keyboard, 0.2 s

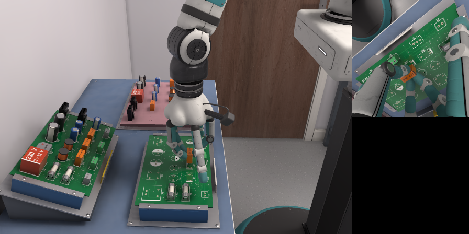R 25 449 603, 1 100 -4, -100 1 6, 10, tips 0 -14 146, 100 -32 140, 7 10 147, -7 10 146, -89 -29 145. Base. Camera 516, -1 51 86, 100 1 0

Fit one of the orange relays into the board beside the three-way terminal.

> f2 s1 x10 middle 1 -1 -1 ring -1 -1 0
